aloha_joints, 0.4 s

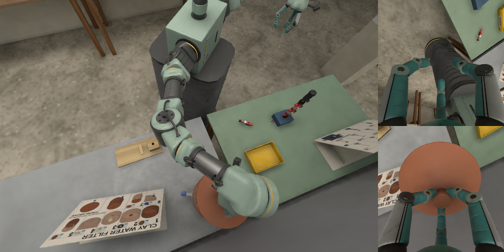R joints 134 63 -117 55 -139 144 122, 437 -612 399, 0 0 -100, 98 -18 0, 22, tips 0 -18 145, 17 10 145, -17 11 145. L joints 111 64 -79 111 -106 130 -40, 385 290 375, -4 -25 -97, 66 -74 16, 52, tips 0 34 147, 29 -17 147, -29 -17 146. Torso joints 327. Base. Camera 319 -684 1008, -16 35 -92, 89 46 3
[1.933, 1.114, -1.380, 1.934, -1.841, 2.261, -0.704, 0.36, 0.000, 0.034, 0.147, 0.029, -0.017, 0.147, -0.029, -0.017, 0.146, 2.345, 1.105, -2.050, 0.963, -2.426, 2.515, 2.127, 0.15, 0.000, -0.018, 0.145, 0.017, 0.010, 0.145, -0.017, 0.011, 0.145, 0.327, 0.000, 0.000, 0.000]

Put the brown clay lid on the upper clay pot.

[1.933, 1.116, -1.380, 1.935, -1.841, 2.261, -0.705, 0.36, 0.000, 0.034, 0.146, 0.030, -0.017, 0.147, -0.029, -0.017, 0.146, 2.319, 1.193, -1.962, 1.113, -2.425, 2.444, 2.259, 0.05, 0.001, -0.004, 0.138, -0.007, -0.001, 0.130, 0.008, -0.001, 0.129, 0.328, 0.000, 0.000, 0.000]
